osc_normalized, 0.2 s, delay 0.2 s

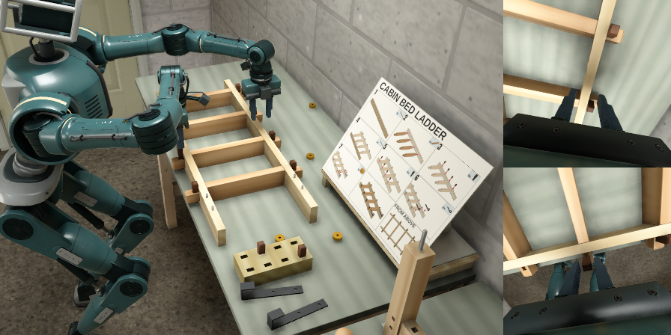R 352 -59 105, 1 0 -100, 24 -97 0, 26. L 605 54 112, 0 0 -100, 97 25 0, 39. Base. Camera 436 -1335 964, 8 79 -60, 99 -10 0

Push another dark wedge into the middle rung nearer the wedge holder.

[-0.003, 0.000, 0.084, 0.001, 0.014, 0.001, 1.00, 0.000, 0.000, 0.000, 0.000, 0.000, 0.000, 0.29, 0.000, 0.000, 0.000]
